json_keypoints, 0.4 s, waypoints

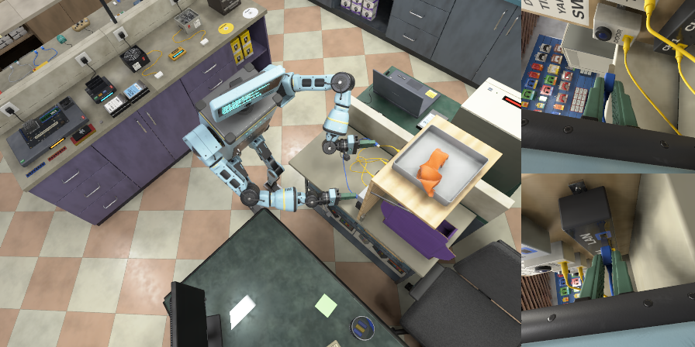R 674 145 157, 65 76 -3, -2 -2 -100, 12. L 585 367 289, 69 73 1, 1 1 -100, 12. Base. Camera 970 -458 1677, -42 21 -88, 67 73 -14
{"right": {"points": [596.4, 53.0, 159.9, 674.3, 144.8, 172.7, 673.5, 144.4, 140.7]}, "left": {"points": [502.3, 279.3, 287.1, 584.9, 366.7, 272.7, 584.5, 366.5, 304.6]}, "base": [0.0, 0.0, 0.000]}

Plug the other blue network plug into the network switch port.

{"right": {"points": [598.5, 53.4, 160.5, 677.0, 144.4, 167.0, 676.6, 144.1, 147.0]}, "left": {"points": [502.2, 279.5, 287.2, 584.7, 366.8, 278.7, 584.5, 366.7, 298.7]}, "base": [0.2, -0.4, -0.001]}
